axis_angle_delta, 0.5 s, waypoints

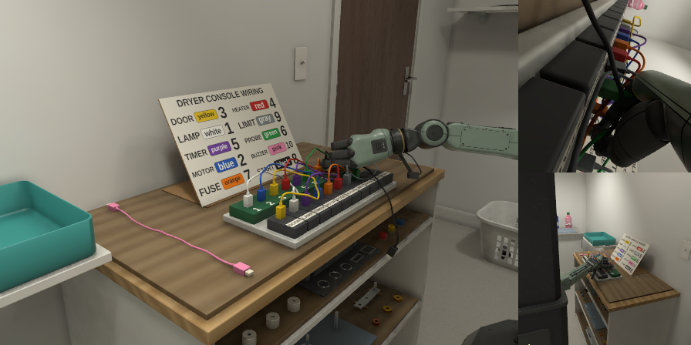R 469 -587 933, 4 -94 -33, 99 1 10, 1, tips 17 43 148, 21 72 149, 9 54 76, -13 52 68. Base. Camera 1408 -30 1267, -72 -62 -32, -65 76 0

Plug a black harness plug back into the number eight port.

position: 0.1 0.1 -0.5; rotation: -0.22 0.95 -0.21 0.4; gripper: 0.0; thumb: 0.7 3.1 -1.4; index: 0.6 -3.1 -1.4; ring: 0.0 0.0 0.0
base: 0.0 0.0 0.0
